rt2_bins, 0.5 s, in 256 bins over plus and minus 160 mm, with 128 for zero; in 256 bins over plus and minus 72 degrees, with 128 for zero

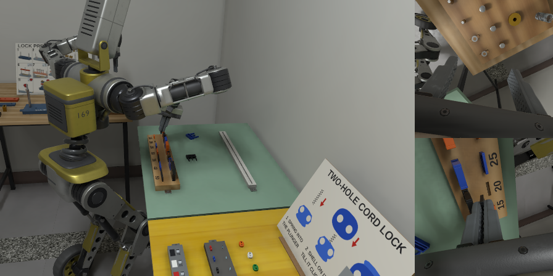R 310 -74 97, -18 23 -96, -79 55 28, 3. L 381 410 224, 0 0 -100, 98 17 0, 70. Base. Camera -660 -1143 790, 69 57 -45, 66 -74 7

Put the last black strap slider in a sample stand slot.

0 117 140 98 130 129 128 255 128 128 128 128 128 128 94 128 128 128
